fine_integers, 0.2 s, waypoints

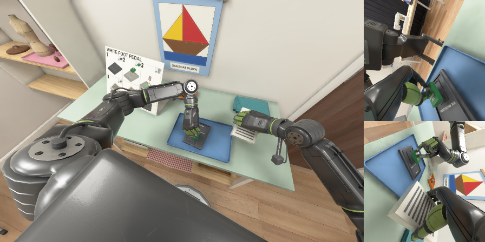R 505 -88 123, 59 -1 -81, -1 100 -1, 96, tips 14 -11 123, 20 102 125, 4 99 126, -13 99 123, -27 92 108. L 382 115 70, 1 -50 -86, 100 3 0, 0, tips 15 -36 124, 16 -59 125, 7 -45 63, -10 -43 57, -22 -41 52. Base. Head 28 54. Camera 88 34 590, 52 27 -81, 46 -89 0
50475,-8825,12291,-168,25083,-128,9575,1439,-1051,12343,1990,10160,12473,403,9889,12643,-1285,9871,12257,-2692,9231,10804,38208,11471,6970,18884,19547,-5135,16,1528,-3649,12415,1572,-5867,12541,682,-4463,6320,-993,-4329,5672,-2220,-4127,5163,0,0,0,4820,9434

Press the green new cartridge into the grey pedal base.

50462,-8803,12320,-167,25086,-122,8134,1324,2950,12643,1968,8634,12753,471,7705,12539,-1188,8921,12356,-2727,9366,10725,38203,11453,6671,19745,18830,-5260,13,1614,-4371,12207,1687,-5202,12318,675,-4487,6397,-999,-4337,5671,-2191,-4122,5171,-1,11,0,4807,9429
